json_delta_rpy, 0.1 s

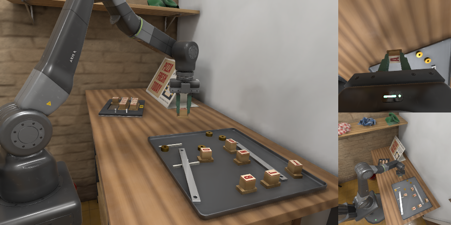R 601 41 94, 1 -1 -100, 88 -47 2, 29. Base. Camera 78 -677 365, 51 80 -31, 85 -52 5

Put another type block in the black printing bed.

{"arm": {"position": {"x": -4.8, "y": 16.7, "z": -0.2}, "rotation": {"roll": -0.3, "pitch": -0.2, "yaw": 7.4}, "grip": 0.17}}
